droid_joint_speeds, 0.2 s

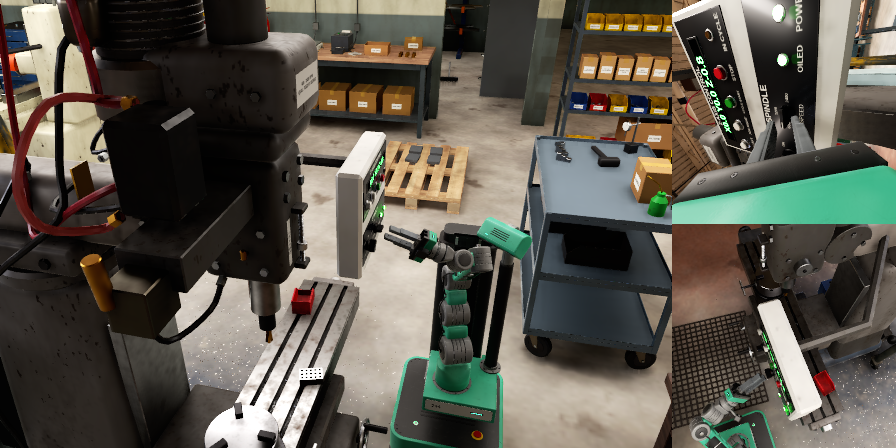R joints -22 -21 1 72 81 -24 34, 268 -253 411, 21 -89 41, -13 -44 -89, 27. Torso joints 22. Camera 1827 -1 1321, -84 -24 -49, -26 96 -2

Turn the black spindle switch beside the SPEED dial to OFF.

[0.14, 0.35, -0.05, -0.29, -0.10, 0.13, -0.54, 0.76, 0.000]
